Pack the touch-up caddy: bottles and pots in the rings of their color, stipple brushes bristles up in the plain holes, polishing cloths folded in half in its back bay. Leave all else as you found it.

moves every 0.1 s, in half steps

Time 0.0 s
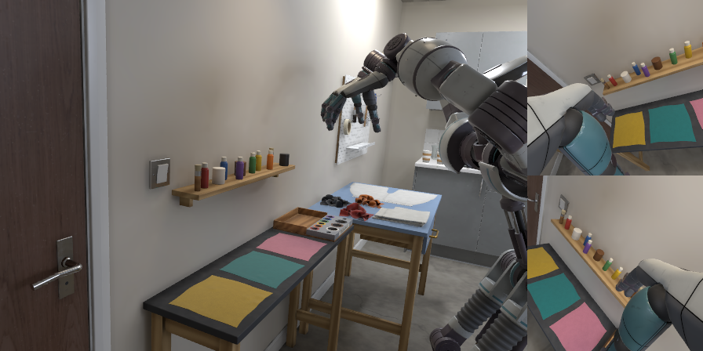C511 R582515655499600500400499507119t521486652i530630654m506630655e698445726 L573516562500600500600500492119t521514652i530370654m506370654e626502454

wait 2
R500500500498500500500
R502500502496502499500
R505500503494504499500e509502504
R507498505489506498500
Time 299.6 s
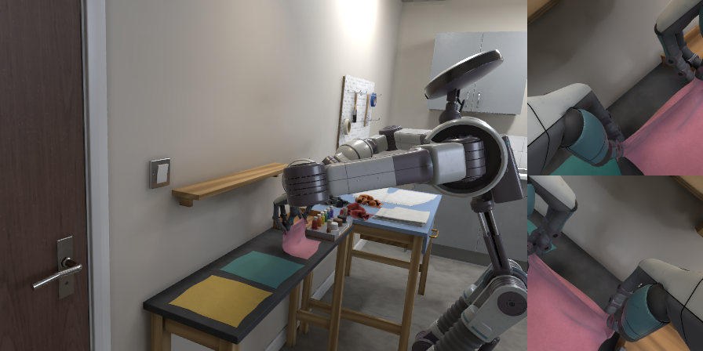C511 R553629690505600499405505530000t523553652i534568655m505563652e664541751 L531629647504600497579495439000t520453654i529437655m505441654e534557518

R467536519501500504500 L467538519502500503500
R467536519e484516494 L466536517
R467536519501500504500e480514492 L467536516504500502500
R467536519 L467536516
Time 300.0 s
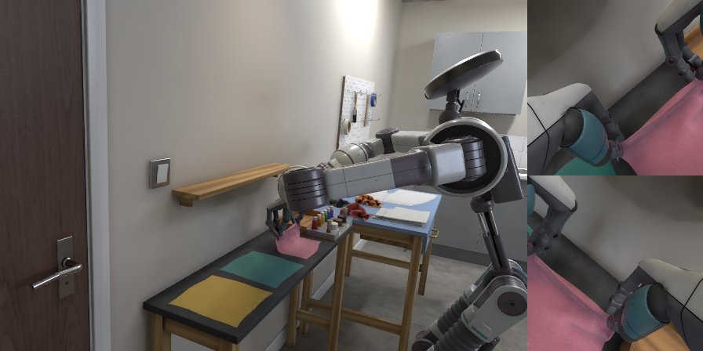C511 R546636694503600499405503530000t523553652i533568655m505563652e660544750 L524636651502600498579497439000t520453654i529437655m505441654e534561521

R468536518502500503500 L467536516502500503500e500512517
R471534518 L468532518
R474528516501500504500 L474526516502500503500
R479524512 L479524512
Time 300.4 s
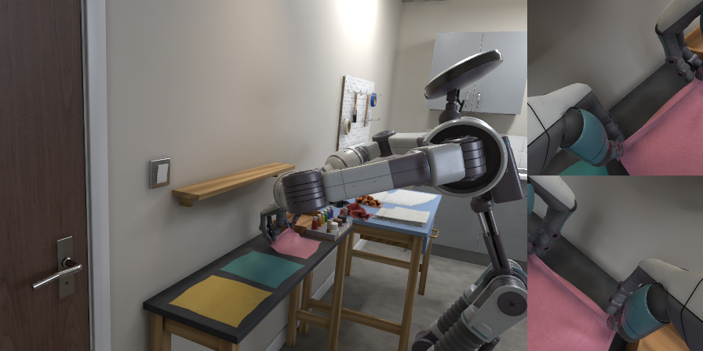C511 R540643697501600500405501530000t523553652i533568655m505563652e657548748 L518643655501600499579499439000t520453654i529437655m505441654e534563525

R486516508 L485518506
R492510506 L491510504501500502500
R497506502
hold
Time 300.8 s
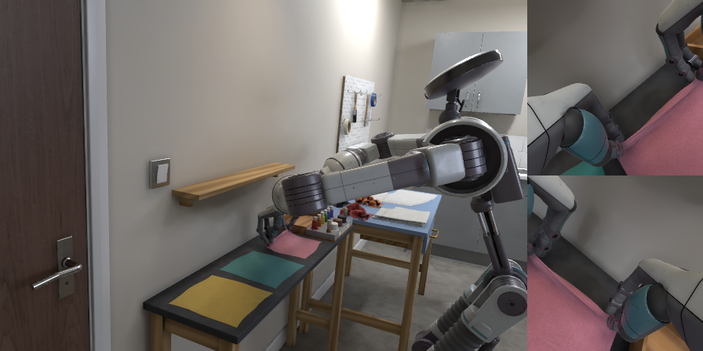C511 R538646698501600500405501530000t523553652i533568655m505563652e655550748 L515646656500600500579500439000t520453654i529437655m505441654e535565526

L500500500
hold
Rt502523490m501495498 Lt504469487i499522490m502508495
Rt501514494i496488495m501501500 Lt503479492i500513495m501500498
Rt499495499i497502498m500512501 Lt502499497i500494499m500486500
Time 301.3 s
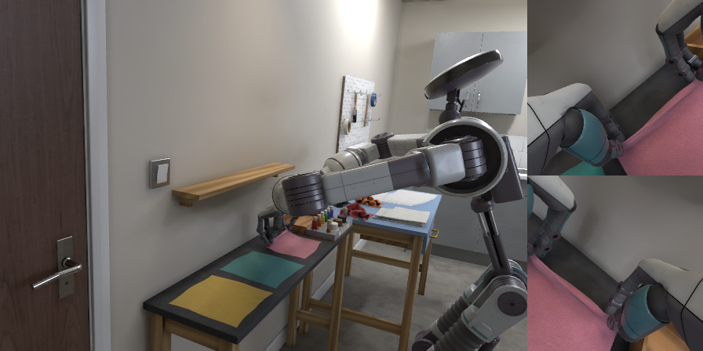C511 R538646698500600500405500530000t523553652i533568655m506563652e655550748 L515646656500600500579500439000t521452654i531436655m506440654e535565526

Rt499482501i498513499m500516501 Lt500513500i499483500m500478502
Rt500479502i498515500m500518502 Lt501517500i499480499m500480500
Rt500483502i499514501 Lt500516501i500483499m500487500
Rt500493501i499505501m500505501 Lt500507500i500493499m500496499
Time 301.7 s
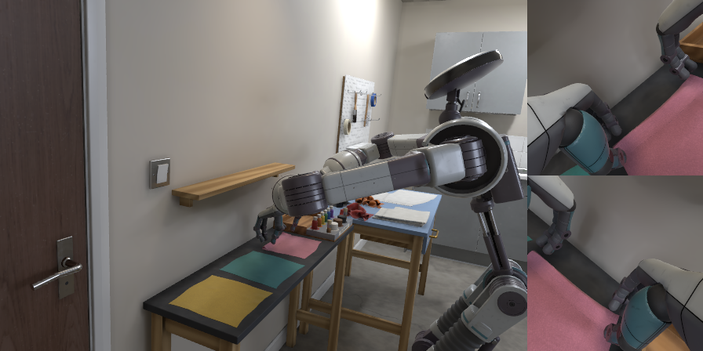C511 R538646699500600500405500530028t522534653i530583655m506582654e655550748 L515646656500600500579500439028t521466653i530417654m506418654e535565526

Rt500499500 Lt500501500i500499500
Ri500499500
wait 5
R500498500
R501494502 L500494500
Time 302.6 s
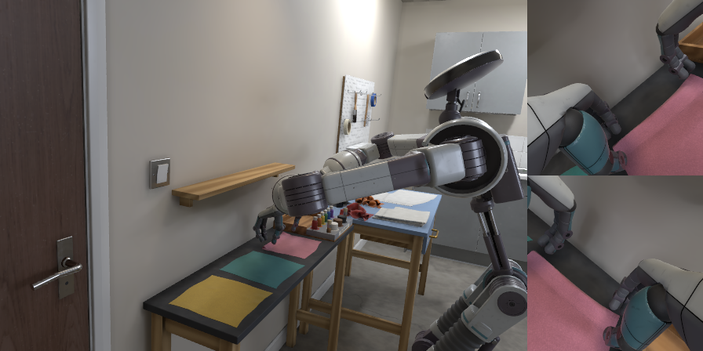C511 R538646699500600500405500530030t522533653i530583655m506583655e655550748 L515646656500600500579500439031t522468653i530416654m506417654e535565526

R503488500 L502486499
R503480500 L503476500
R506474498e505482504 L506472498
R512472496e512480506 L515472494
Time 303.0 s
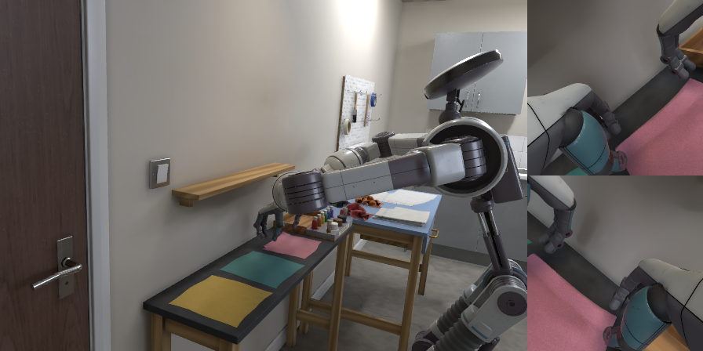C511 R539642699500600500405500530030t522533653i530583655m506583655e657548749 L516641656500600500579500439030t522468653i530416654m506417654e534563525

R521476495e519486509 L527480490
R531492492e523498508 L535494487e499496488
R536504492501502502500e524504510 L538506488501500502500e502502489
R533508491 L533508488
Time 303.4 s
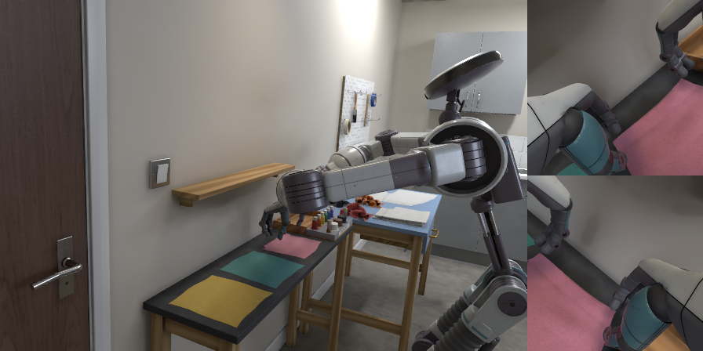C511 R544639697500600500405500530030t522533653i530583655m506583655e661546750 L522639653499600501579501439030t521467653i530416654m506417654e534563522

R527508493500500500500 L532510490
R521508495 L523508491
R513506498 L515506494
hold
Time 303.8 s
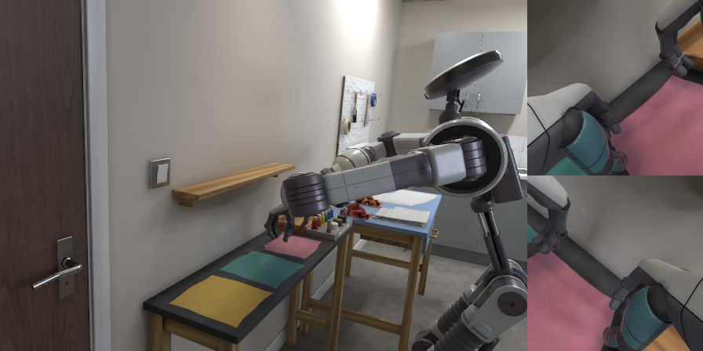C511 R549641696499600500405499530030t522533653i530583655m506583655e664547751 L528641651499600501579501439030t521467653i530416654m506417654e535564521

hold
hold
R499504498 L499504498
R499510498 L499510498
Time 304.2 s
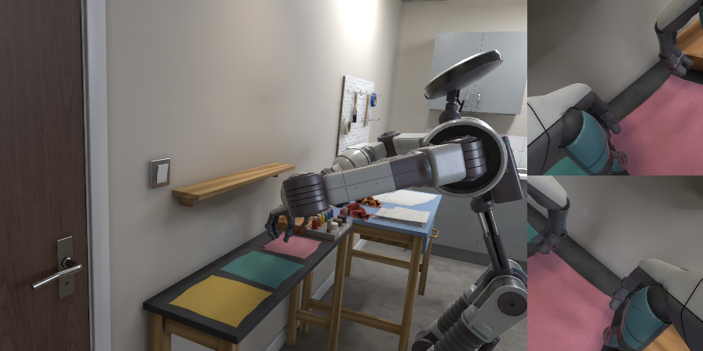C511 R549641696500600500405500530030t522533653i530583655m506583655e664548751 L528641651499600501579501439030t522467653i530416654m506417654e535564521

R497520500 L499520498
R497526500 L497526500
R497532500501500502500 L497530500
R496534501e492514496 L497532500e502510503
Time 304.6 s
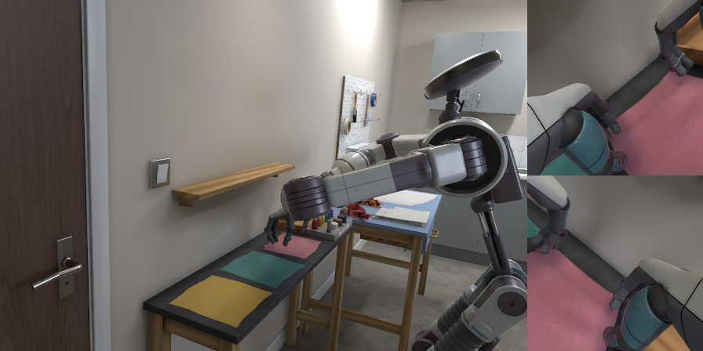C511 R548646696499600500405499530030t522533653i530583655m506583655e663551750 L527646651499600501579501439030t521467653i530416654m506417654e536567521

R496530501 L499528498
R497522500 L499522498
R499518498498500501500 L502520499
R500514500 L500516500
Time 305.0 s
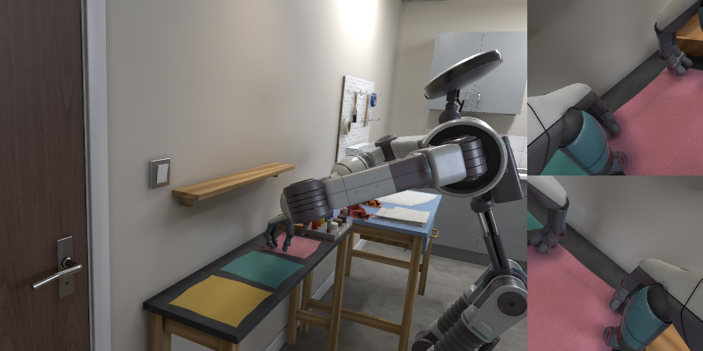C511 R548652696499600500405499530030t522533653i530583655m506583655e662553749 L527651651499600501579501439030t521467653i530416654m506417654e536569521

R500512500 L500510500
R500508500 L500508500
L500506500
R500504500
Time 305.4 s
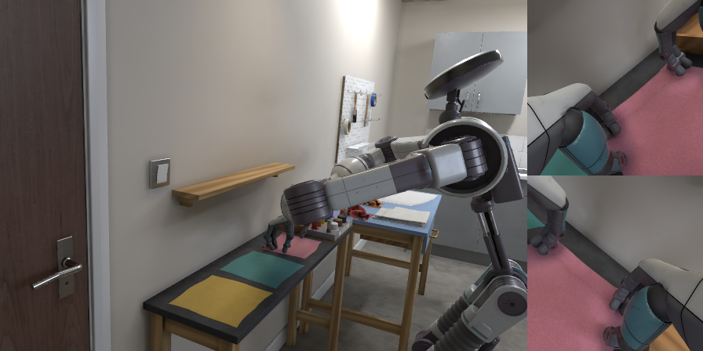C511 R548653696499600500405499530030t521533653i530583655m506583655e662554749 L527653651499600501579501439030t521467653i530416654m506417654e537570521

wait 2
Rt500502500i500496500m500496500 Lt500497500i500503500m500503500
Rt500504500i500495500m500495500 Lt500495500i500504500m500504500
Ri500495500m500495500 Li500504500
Rt500504500i500494500m500495500 Lt500495500i500504500m500504500
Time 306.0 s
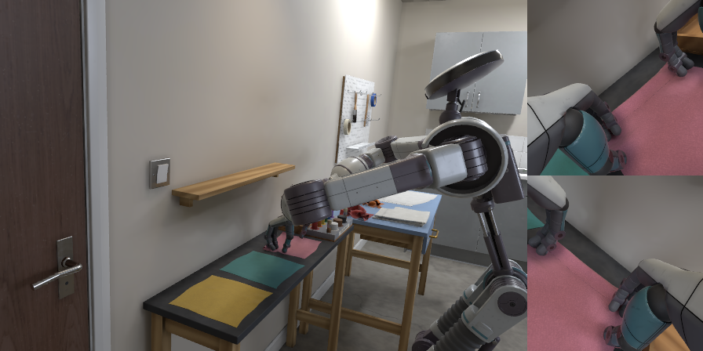C511 R548653696499600500405499530025t521534653i530579655m506579655e662554749 L527653651500600501579501439025t521466653i530420654m506420654e537570521

Rt500505500i500495500m500495500 Lt500495500i500504500m500504500
Ri500494500m500495500 Lt500495500i500505500m500504500
Rt500501500i500494500m500494500 Lt500494499i500505500m500504500
Ri500494500m500494500 Lt500493499i500505500m500504500
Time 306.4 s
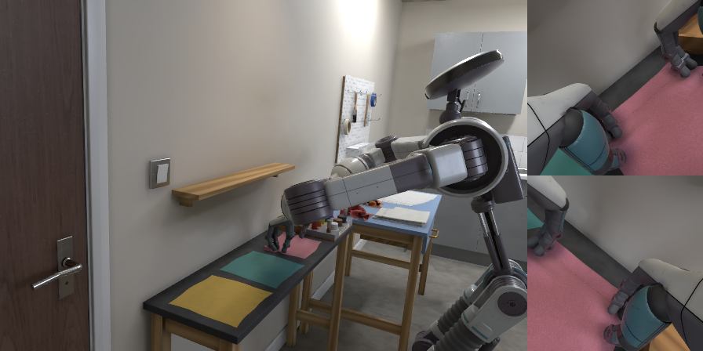C511 R548653695499600500405499530017t521535654i530572655m506573655e662554749 L527653651500600501579501439018t521464654i530425655m506425654e537570521

Ri500494500m500494500 Lt500492499i500505500m500504500
Ri500494500m500494500 Li500505500m500504501
Ri500493500m500494500 Lt500495500i500506500m500504500
Ri500493499m500494500 Lt500496500i500506500m500505500
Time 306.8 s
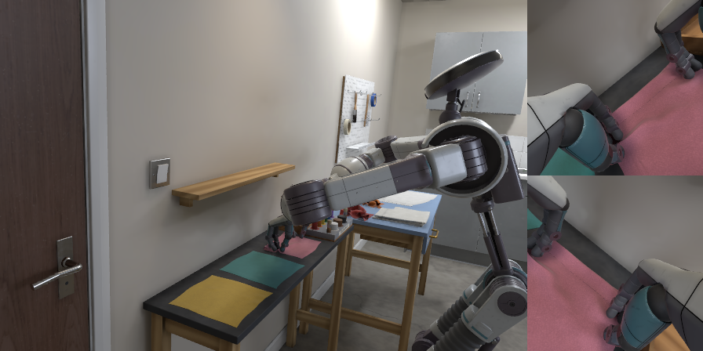C511 R548653696499600500405499530012t521534654i530566656m506566655e662554749 L527653651499600501579501439006t521456653i530429655m506430655e537570521

Rt501508499m500498499 Lt500496500i500507499m500506500
Rt502520495i499489495m501495497 Lt500495500i500503499m500505500
Rt503531490i499484492m501492495 Lt500495500m500505500
Rt503529489i499484492m501491495 Lt500495500m500505500
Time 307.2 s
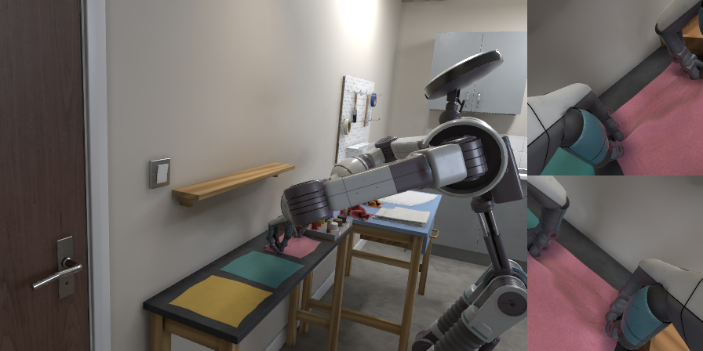C511 R548653696499600500405499530000t521545652i529558653m506560653e662554749 L527653651499600501579502439000t521452654i530432655m506435655e537570521

Rt503524491m500494497 Lt500494499
Lt500495500m500501499
Ri498483492m500497499 Lt501487496i500509497m501506497
Rt504523491m500496499 Lt502477491i499516494m501509495
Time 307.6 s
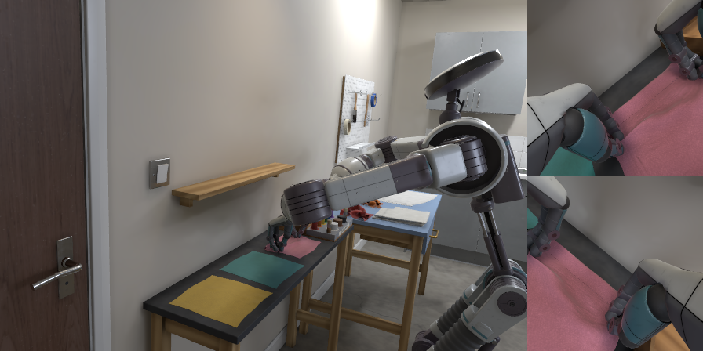C511 R548653696499600500405499530000t521548651i530559653m506556651e662554749 L527653651499600501579501439000t522450654i530431655m506436655e537570521

Lt503469486i499522491m501513494
hold
Rt504523491m501497499
hold
